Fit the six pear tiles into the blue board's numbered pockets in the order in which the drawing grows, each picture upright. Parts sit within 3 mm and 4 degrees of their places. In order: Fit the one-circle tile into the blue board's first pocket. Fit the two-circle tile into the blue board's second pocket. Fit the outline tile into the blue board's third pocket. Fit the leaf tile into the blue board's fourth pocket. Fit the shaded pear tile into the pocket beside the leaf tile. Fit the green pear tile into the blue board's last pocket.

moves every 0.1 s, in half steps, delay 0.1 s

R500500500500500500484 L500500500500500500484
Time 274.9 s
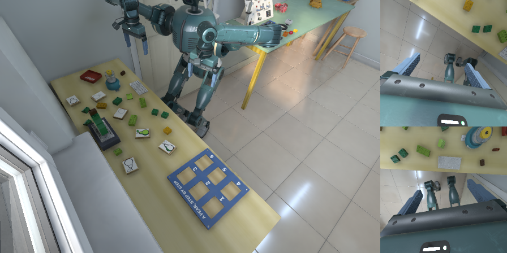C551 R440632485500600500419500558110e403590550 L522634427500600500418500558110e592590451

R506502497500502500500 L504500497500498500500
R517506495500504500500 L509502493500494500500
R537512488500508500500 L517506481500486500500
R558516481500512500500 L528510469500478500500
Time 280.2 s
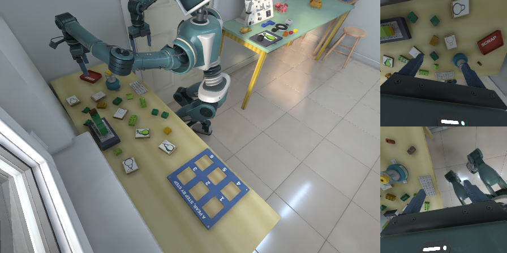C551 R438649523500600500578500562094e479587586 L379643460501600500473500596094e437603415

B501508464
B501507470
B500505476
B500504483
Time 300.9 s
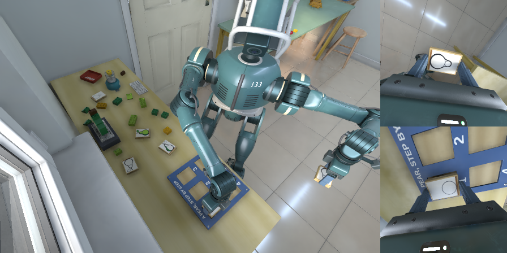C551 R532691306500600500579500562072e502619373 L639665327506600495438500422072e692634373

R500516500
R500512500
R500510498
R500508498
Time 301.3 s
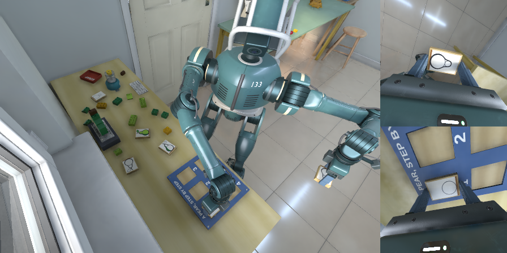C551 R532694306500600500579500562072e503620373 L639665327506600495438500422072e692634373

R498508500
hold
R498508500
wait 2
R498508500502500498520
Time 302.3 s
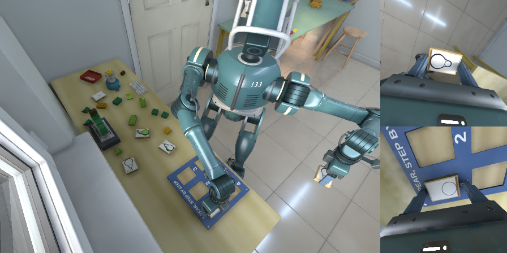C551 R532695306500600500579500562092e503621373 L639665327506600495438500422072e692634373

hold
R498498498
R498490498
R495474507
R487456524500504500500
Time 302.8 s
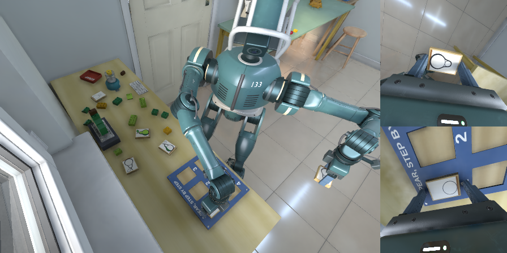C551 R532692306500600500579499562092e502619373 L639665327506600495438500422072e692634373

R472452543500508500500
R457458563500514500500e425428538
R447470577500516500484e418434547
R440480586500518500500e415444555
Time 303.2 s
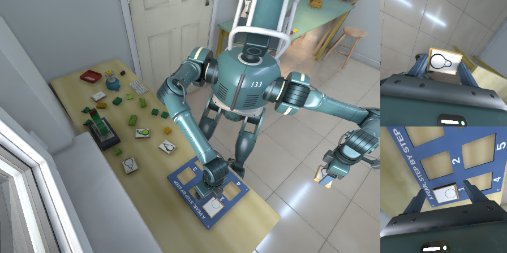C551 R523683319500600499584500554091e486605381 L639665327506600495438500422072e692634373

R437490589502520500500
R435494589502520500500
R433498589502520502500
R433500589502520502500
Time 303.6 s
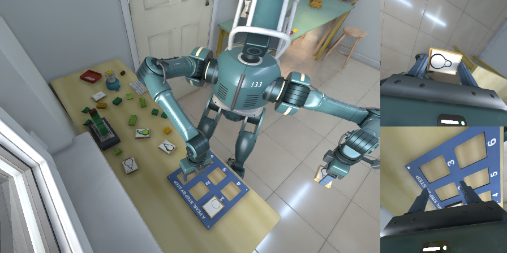C551 R510682339500600500591500541076e469597395 L639665327506600495438500422072e692634373

R431500589500520500500
R430500587500518500500e428502586
R430500584502518500500e425524590
R428502582502520500500e430536596
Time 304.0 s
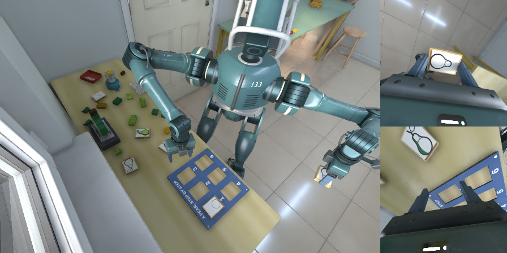C551 R497682356501600499596500529076e458595410 L639665327506600495438500422072e692634373

R426502582500520502500e433548605
R426500582500520502500e442556612
R423500580502520500500e455556618
R423502580502520500500e472550620
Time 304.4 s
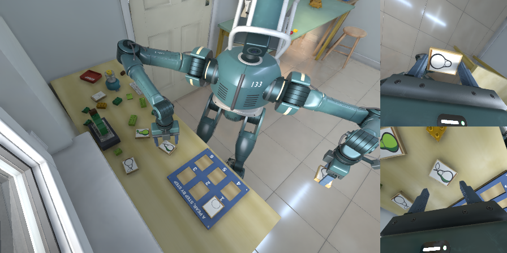C551 R479682376501600499599499512076e441608440 L639665327506600495438500422072e692633373

R423502580500520502500e482562624
R423500579500518502500
R419500577502518502500
R418500575502520500500
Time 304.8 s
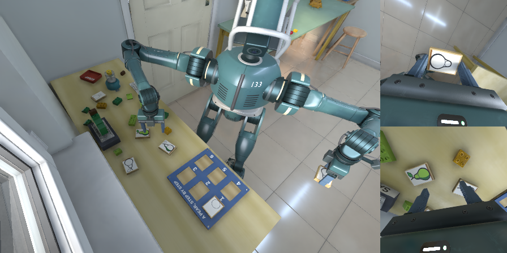C551 R462682394500600499600500498076e441622467 L639665327506600495438500422072e692634373

R418500575502520500500
R416500575502520502500
R416500573502520502500
R414500574500520500500e538550561
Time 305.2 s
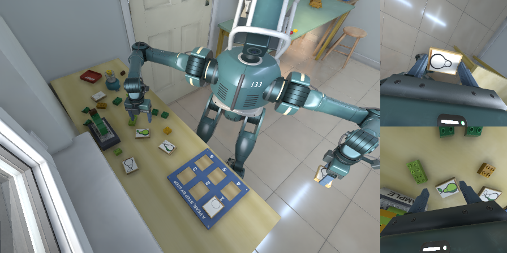C551 R445682411501600500598499482076e448635486 L639665327506600495438500422072e692634373

R414500572500520500500e536548551
R414500572502520500500e531528542
R412500570502518502500e523508531
R409500568500518502500e517506522
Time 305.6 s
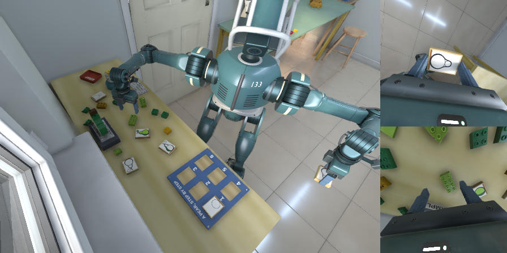C551 R427682427501600500595499468076e455641495 L639665327506600495438500422072e692634373

R411500566500520500500
R409500566500520500500
R411500564502518502500
R409500564502520502500e493496491
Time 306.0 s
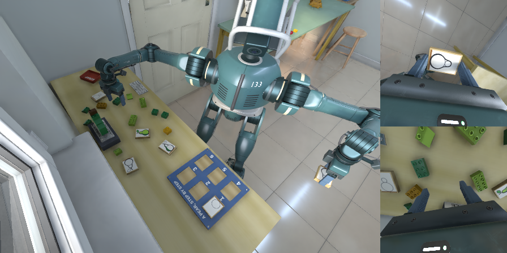C551 R408682442501600500589499454076e456641497 L639665327506600495438500422072e692634373

R406500563500520502500e488492486
R406504561500520500500e480486477
R409506556500518502500
R412510550500516502500
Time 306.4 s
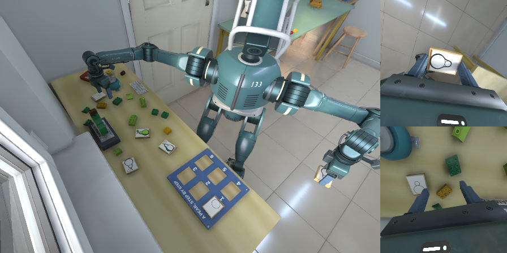C551 R388683456501600500581499441076e453639493 L639665327506600495438500422072e692634373

R425518542500514502500
R444524529500510502500
R464522518500508502500
R481514507
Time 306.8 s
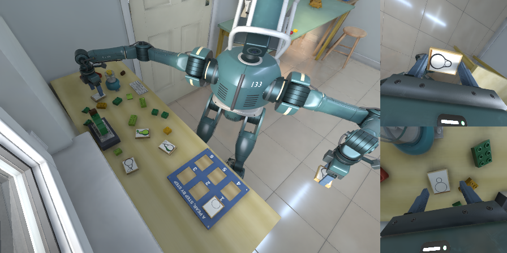C551 R377687463501600499576499435076e448634487 L639665327506600495438500422072e692634373

R490508502
R496504501
hold
hold
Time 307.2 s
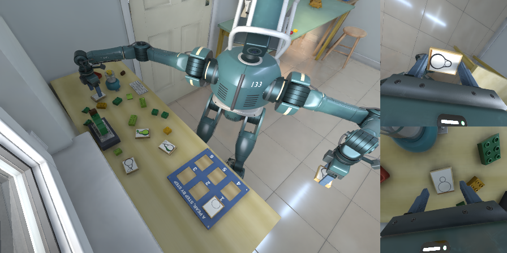C551 R375688464500600500575500434076e447633485 L639665327506600495438500422072e692633373

R500506500
R502514502
R503526504
R503532504
R500528502
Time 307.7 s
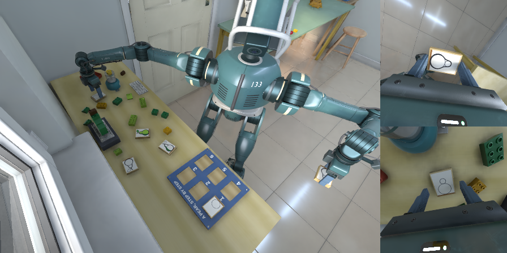C551 R375692465500600500575500434076e448634486 L639665327506600495438500422072e692633373

R500520500500500500470
R500512498
R500508500
hold
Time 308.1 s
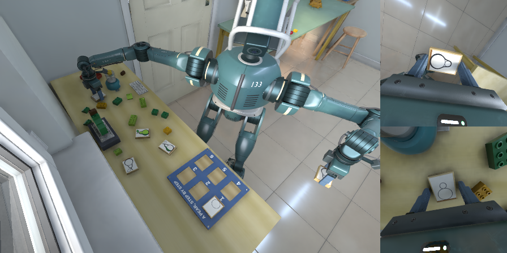C551 R376696465500600500576500434065e447633485 L639665327506600495438500422072e692633373

R500500500
hold
hold
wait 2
R500492500
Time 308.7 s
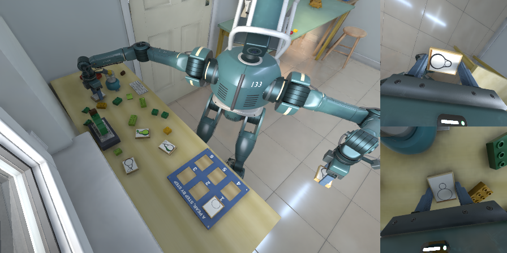C551 R375697465500600500576500434054e447633485 L639665327506600495438500422072e692633373

R502480500
R511460494500496500500e508512513
R524446486500490500500
R543444475500480500500
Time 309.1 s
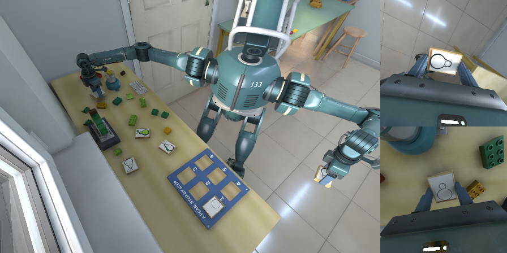C551 R377690464500600500577500436054e448634487 L639665327506600495438500422072e692634373

R560454467500470500500
R571468459500466500500e523522531
R576480454502464500500e522524525
R577490450500462498500
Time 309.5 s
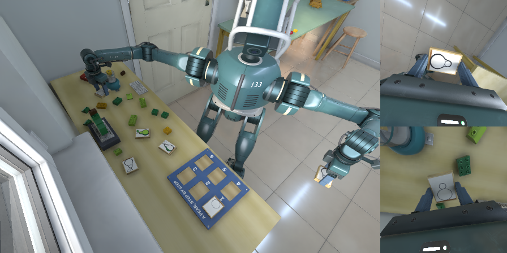C551 R390681456499600500589501455054e453639494 L639665327506600495438500422072e692634373

R577496450500460498500
R577500448500460498500e513494518
R577500448500462498500e508490513
R577502446500462498500e503498504
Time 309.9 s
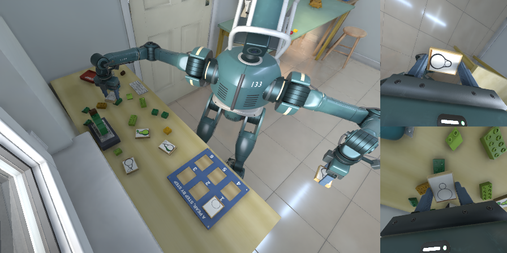C551 R409680443500600500599501486054e457640499 L639665327506600495438500422072e692634373

R575500446500462498500e497500496
R572500444500462498500e493494493
R572502444500462500500e490494489
R570502445500462498500e485494482
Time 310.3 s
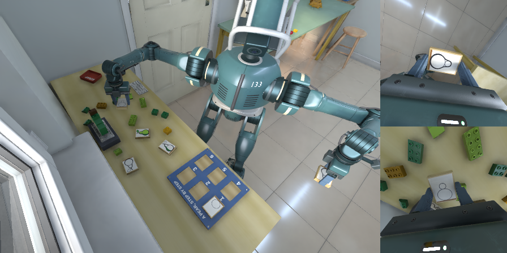C551 R425680431500600500599500514054e456639498 L639665327506600495438500422072e692634373

R570500443500462498500
R570500441500462500500
R568500443500462500500
R568500441500462498500
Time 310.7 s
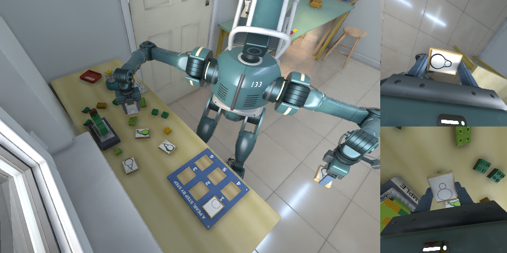C551 R438681419500600501592500539054e453637493 L639665327506600495438500422072e692633373

R568500441500462498500
R566500439498464500500
R565500437498462500500
R564500440500462498500
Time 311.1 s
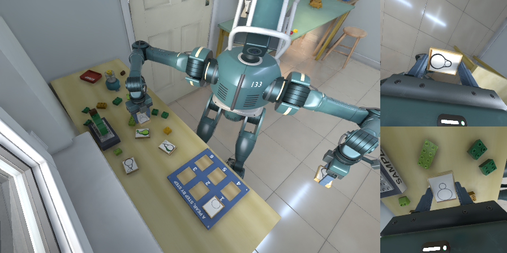C551 R454681404500600500575500566054e444629479 L639665327506600495438500422072e692633373

R563500438500462498500
R563498436500462500500e480460410
R563498436500462500500
R561498434500464500500
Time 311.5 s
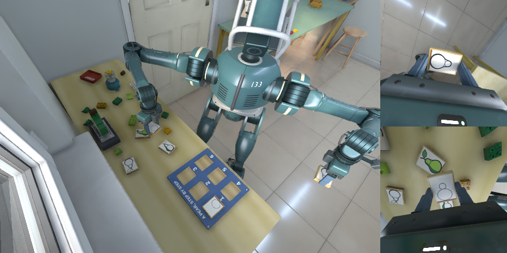C551 R466681392500600501556500583054e440623465 L639665327506600495438500422072e692634373

R559500436500464498500
R559500434498462498500
R560500432498462500500
R558500430500462500500e520476404
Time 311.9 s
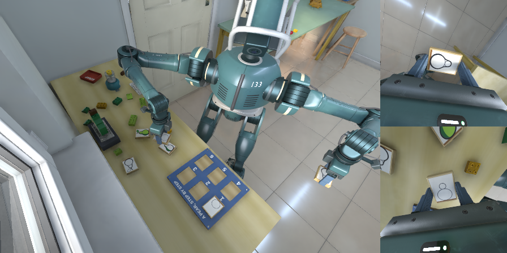C551 R481681375500600501527499596054e440616438 L639665327506600495438500422072e692634373

R556498431500462500500
R556498431498462500500
R556500431498462498500
R556500429500464498500
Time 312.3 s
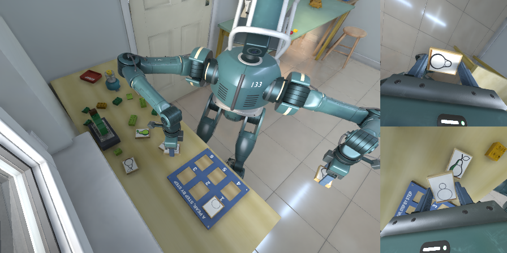C551 R493681360500600500498500600054e447613418 L639665327506600495438500422072e692634373

R556498429500464500500
R554500429500462500500
R552500427498462500500e554500429
R549502426498464500500e555504435
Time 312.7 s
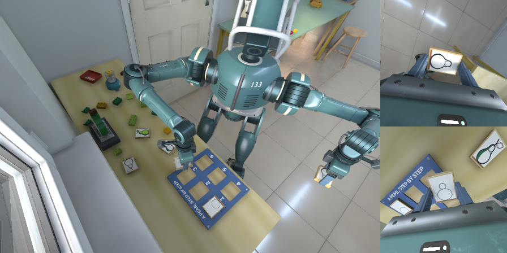C551 R505681344500600501470499595054e457613400 L639665327506600495438500422072e692634373

R551504425500462498500e561506436
R550510430500464498500e560514442
R544514433498468500500
R533520448498476500500
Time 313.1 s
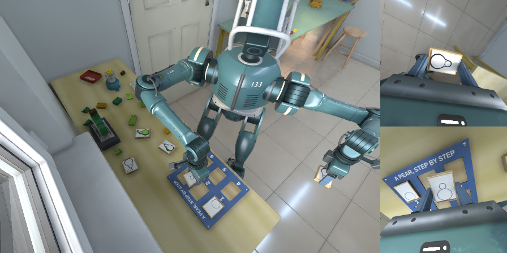C551 R516683328500600501445499584054e471616387 L639665327506600495438500422072e692633373

R523526464498482500500
R511522480498490500500
R504514489500496500500
hold
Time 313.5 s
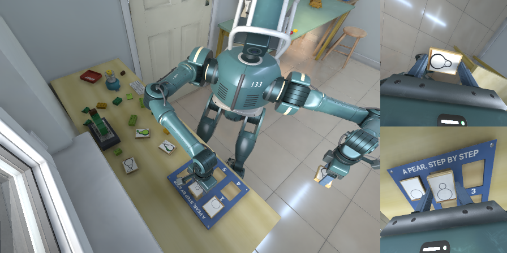C551 R519687322500600500438500578054e476620383 L639665327506600495438500422072e692633373

hold
hold
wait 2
R498500502
hold
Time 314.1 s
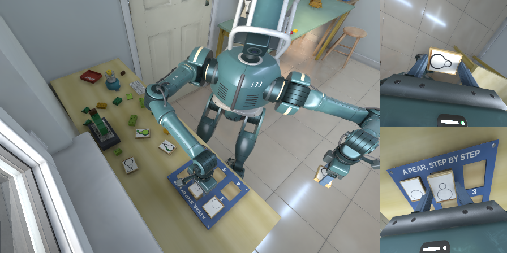C551 R519687323500600500438499578054e476620383 L639665327506600495438500422072e692633373

hold
hold
R502506502
R502514502
R503522504
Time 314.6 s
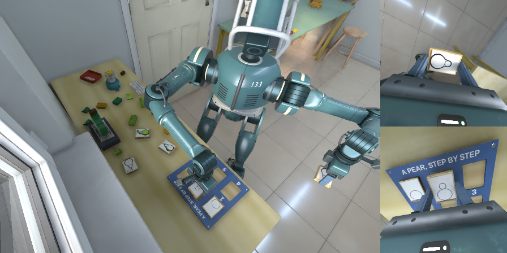C551 R519688323500600500438499579054e476620383 L639665327506600495438500422072e692633373

R503524504
R502520502
R500516500
R500514500
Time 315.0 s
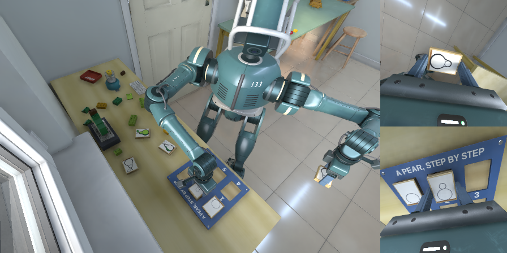C551 R519693323500600501438499578054e476623383 L639665327506600495438500422072e692633373

R500512500
R500508500
R498506500
R498504500500500500500
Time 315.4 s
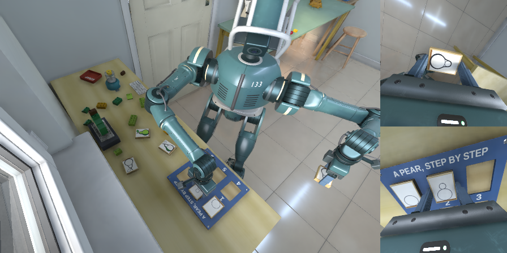C551 R519695323500600500438500578054e476624383 L639665327506600495438500422072e692633373

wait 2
R498504500500500500520 L490500502
L478502501
L456506503500502500500
L436508504500504500500
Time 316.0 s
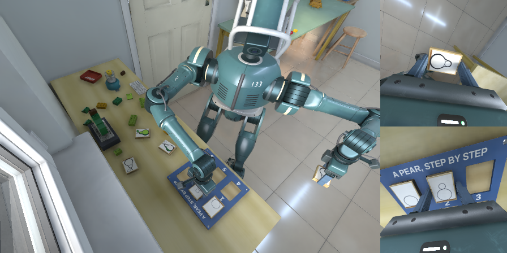C551 R519695324500600501438499578063e476624383 L637666328506600495438500422072e692632372

L414510507500506500500
L402510507
R502496500 L392512508500504502500
R500486500 L390512509500506502500e427436420
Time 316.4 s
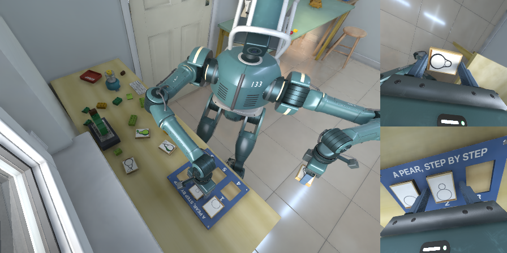C551 R519695323500600500438500578074e476624383 L616668329507600495435500424072e681620354

R488466504 L390512509500506502500e413440422
R473452508 L390510509500506502500
R452452517500502500500 L390512511500506502500
R431458525500504500520 L388512509500506502500
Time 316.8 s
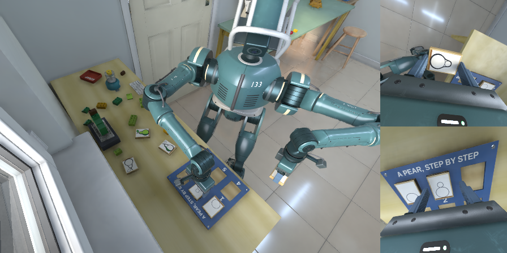C551 R515687325500600500438500578074e471619386 L593671332506600495432501427072e661608338

R414470531500506500500 L388510509500506502500e385472451
R406480535500506500500 L388510509
R402490535500506500500 L388512509498504500500
R404494533500506500500e450494558 L388512507498506500500
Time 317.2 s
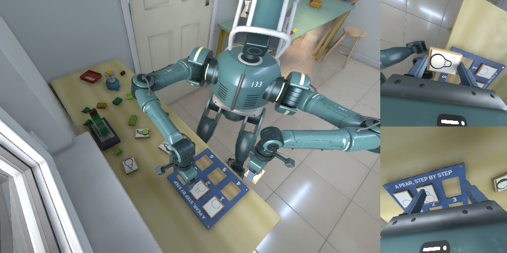C551 R499682331500600500441500581094e461617395 L571673334506600495429501429072e642604331

R402498535e454494560 L388512507500506502500
R402500535500504500500 L390512509500506502500
R402500535500506500500 L390512509500506502500
R404502535502506502500 L390512509500506502500e392510510
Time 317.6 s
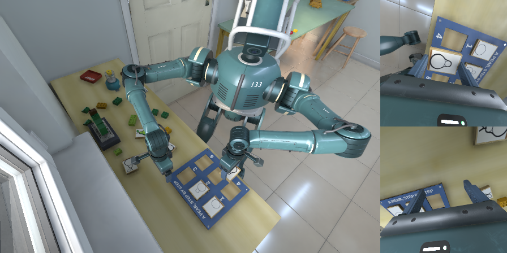C551 R475681340501600500444501583094e449617412 L544676336506600494426501433072e610606328

R402504535502506502500 L390514507498506500500
R404506533500506500500 L392516506498506500500
R409512530500506500500 L398520505
R421516528500504500500 L408524506500504502500
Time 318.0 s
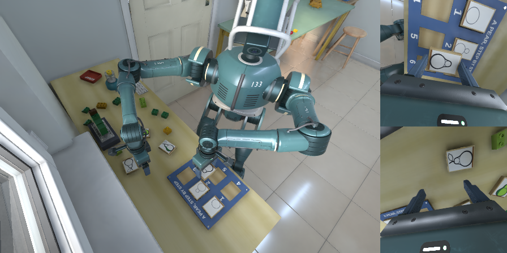C551 R454682348500600500448500586094e443619423 L521680339506600494423501436072e588610333

R441520521500504500500 L430528503
R460522514 L452528501498502502500
R477518508 L473522498
R490512503 L490514498
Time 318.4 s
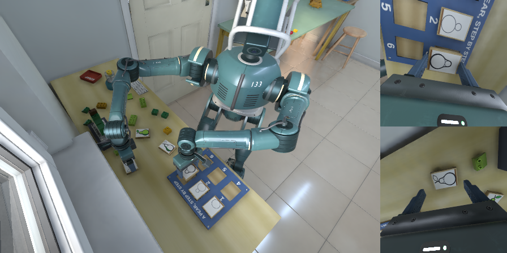C551 R442687352501600500450500587094e442621427 L507686340505600494422500437072e577616338

R498508500 L497506496500502500500
L500502498
hold
hold
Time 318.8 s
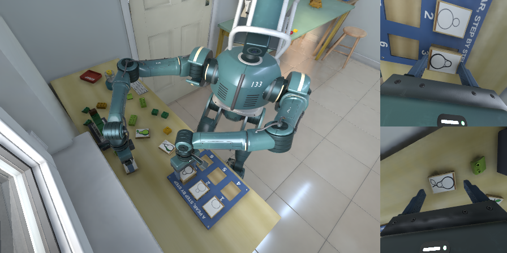C551 R442688352500600500450500587094e442622427 L506687340505600494422500438072e576617338

hold
hold
R502498500
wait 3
L502506500
L502512500500498500500
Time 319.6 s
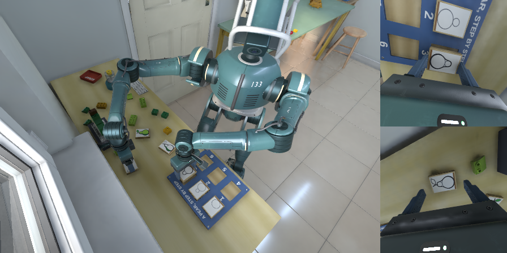C551 R442688352500600500450500587094e442622427 L506687340505600494422500438072e577617338

L504518499
L502520502
L502520502
L500516500
